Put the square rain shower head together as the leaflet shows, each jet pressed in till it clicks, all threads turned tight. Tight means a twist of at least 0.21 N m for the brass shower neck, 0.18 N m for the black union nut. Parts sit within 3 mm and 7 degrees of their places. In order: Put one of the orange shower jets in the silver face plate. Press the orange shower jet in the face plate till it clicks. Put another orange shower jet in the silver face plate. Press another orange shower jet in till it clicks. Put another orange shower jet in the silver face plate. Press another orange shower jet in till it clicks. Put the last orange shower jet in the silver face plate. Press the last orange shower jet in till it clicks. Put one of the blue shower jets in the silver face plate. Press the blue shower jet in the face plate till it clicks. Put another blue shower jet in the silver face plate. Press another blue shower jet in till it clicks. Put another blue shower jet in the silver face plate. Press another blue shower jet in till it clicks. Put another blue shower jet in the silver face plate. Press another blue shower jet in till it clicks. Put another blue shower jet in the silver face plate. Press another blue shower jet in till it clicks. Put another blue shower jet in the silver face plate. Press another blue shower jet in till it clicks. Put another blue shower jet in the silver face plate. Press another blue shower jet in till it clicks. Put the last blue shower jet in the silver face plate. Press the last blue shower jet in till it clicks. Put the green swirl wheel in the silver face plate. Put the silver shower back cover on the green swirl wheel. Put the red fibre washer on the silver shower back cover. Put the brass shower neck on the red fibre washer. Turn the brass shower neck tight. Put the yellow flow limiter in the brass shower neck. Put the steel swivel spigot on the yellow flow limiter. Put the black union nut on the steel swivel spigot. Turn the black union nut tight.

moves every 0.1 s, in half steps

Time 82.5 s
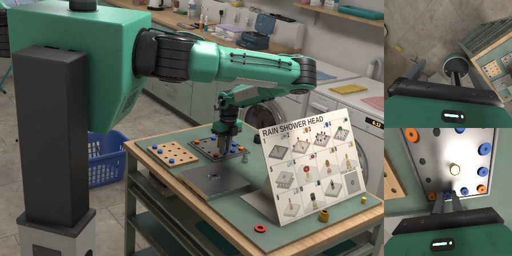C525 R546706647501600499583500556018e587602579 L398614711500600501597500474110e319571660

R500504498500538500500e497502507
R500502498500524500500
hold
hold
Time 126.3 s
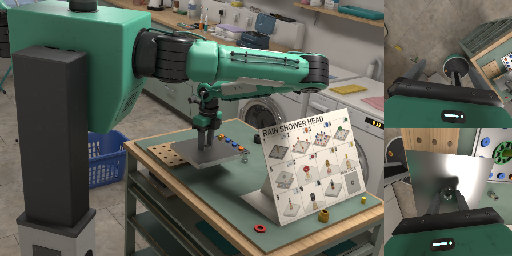C525 R525688621501600500564500577038e591596568 L398614711500600501597500474110e319571660

R468470575e477490581
R472480568
R481500543
R492518518
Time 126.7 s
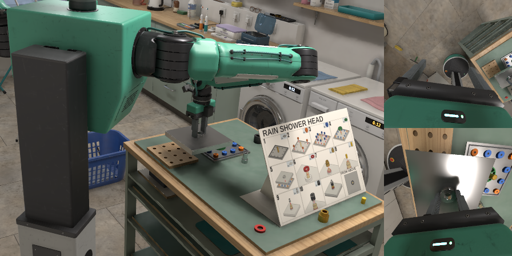C525 R520684635501600500564500577038e587595582 L398614711500600501597500474110e319571660

R498516502
R500506498500498500500
hold
hold
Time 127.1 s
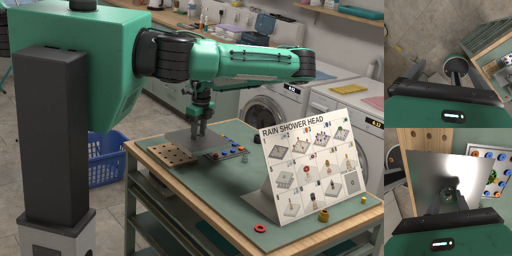C525 R519687636501600500564500577038e587597583 L398614711500600501597500474110e319571660

R519496520
R539496545
R553496562
R556498567
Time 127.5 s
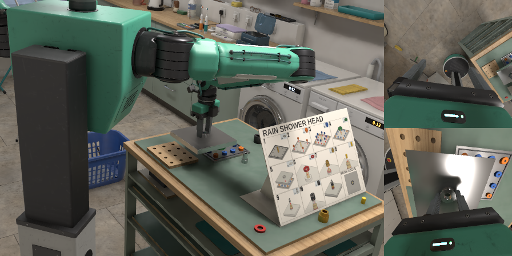C525 R526687644501600499563500577038e587596584 L397614711500600501597500474110e319571660

R559498571e492492520
R559498569
R553504564
R543516552
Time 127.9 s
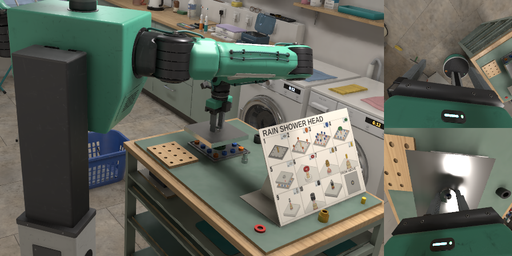C525 R538688659500600499563500577038e585595587 L398614711500600501597500474110e319571660

R525526529
R508532508
R500524498
R499512496
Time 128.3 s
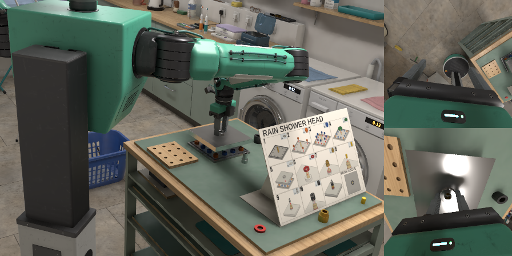C525 R542694663501600499563500577038e583599590 L398614711500600501597500474110e319571660

R499504496
R499504496
R500502498
hold
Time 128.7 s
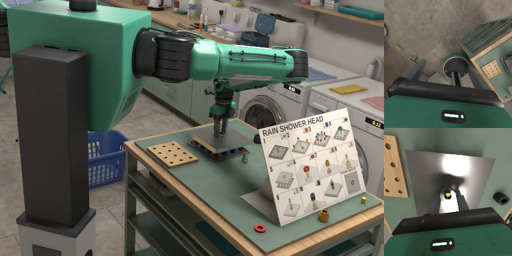C525 R542695663501600500563500577038e583599590 L398614711500600501597500474110e319571660

hold
hold
hold
R500514498
R500532498
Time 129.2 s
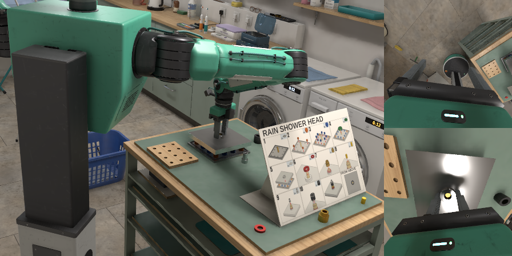C525 R542698663501600500564500577038e583600590 L398614711500600501597500474110e319571660

R499536496
R498528498
R500514498
hold
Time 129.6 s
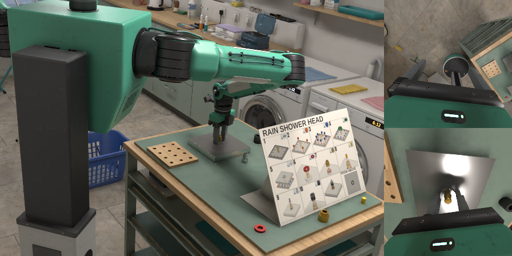C525 R542703663501600500564500577038e582603592 L398614711500600501597500474110e319571660

R499496496
hold
R500498498500500500518
R500498498
hold
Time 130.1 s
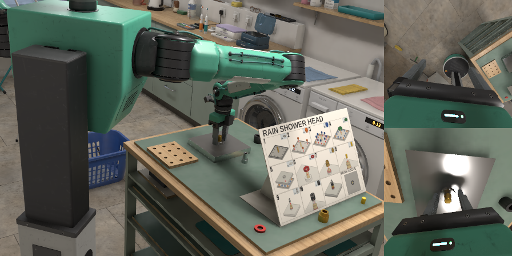C525 R542703663501600500563500577056e582603592 L398614711500600501597500474110e319571660

hold
R500494498
R500466498e502482502
R501434494500502500500e510466491
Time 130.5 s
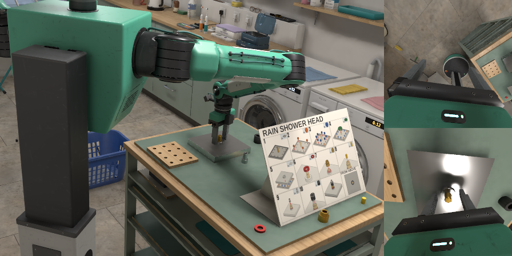C525 R542701663501600499563500577056e582602591 L398614711500600501597500474110e319571660

R505414478500506500500e520458471
R511412459500510500500
R521418438500514500500
R527428422500518500492
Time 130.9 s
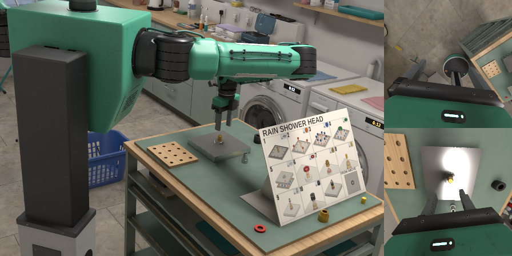C525 R544683656501600500569500573056e588593581 L397614711500600501597500474110e319571660

R532432415500520500500
R532432415498520500500
R530432415498520500500
R530434415498520500500
